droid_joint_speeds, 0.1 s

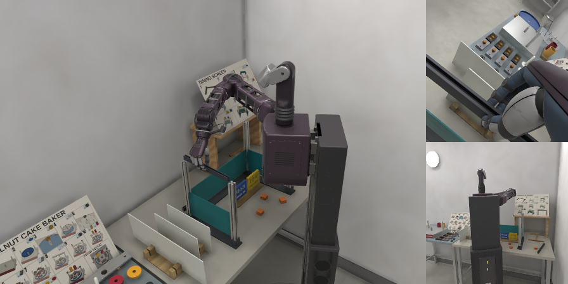R joints 109 49 -106 131 97 -48 17, 358 -40 352, -16 -2 -99, 40 91 -9, 8, tips 13 27 105, 18 48 105, 3 48 105, -10 46 103, -23 44 92. Torso joints 795. Base. Camera 51 1139 1157, 19 -85 -50, -98 -18 -7

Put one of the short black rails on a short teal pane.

[-0.07, -0.05, -0.05, 0.15, -0.29, 0.07, 0.29, 1.00, 0.000, 0.000, 0.000, 0.000, 0.000, 0.000, 0.000, 0.000, 0.000, 0.000, 0.000, 0.000, 0.000, 0.000, 0.000, 0.000, 0.000, 0.000, 0.00]
